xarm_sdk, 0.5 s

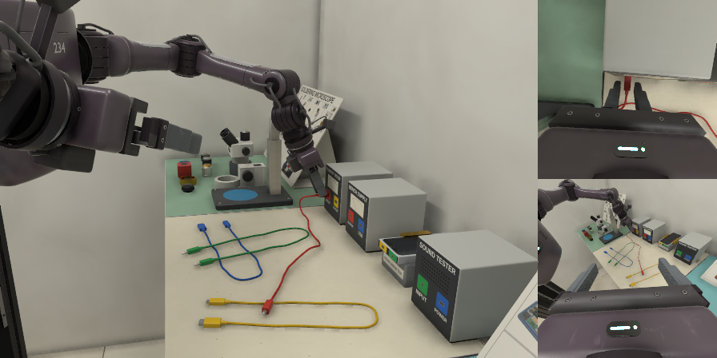R 396 -257 337, 20 92 -34, 97 -24 -7, 110. L 572 403 66, 39 13 -91, 34 -94 0, 24. Base. Camera 590 -699 433, -13 95 -30, 99 13 0
right.set_servo_cartesian([396.1, -256.9, 337.4, -168.5, -69.8, 65.2])
right.set_gripper_position(850)
left.set_servo_cartesian([572.3, 403.1, 65.8, 179.7, -24.1, 19.8])
left.set_gripper_position(183)
base.move(0.0, 0.0, 0.0)

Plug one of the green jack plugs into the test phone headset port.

right.set_servo_cartesian([395.3, -257.4, 337.6, -168.7, -69.8, 65.4])
left.set_servo_cartesian([525.0, 356.5, 112.0, 179.7, -24.1, 4.0])
left.set_gripper_position(206)
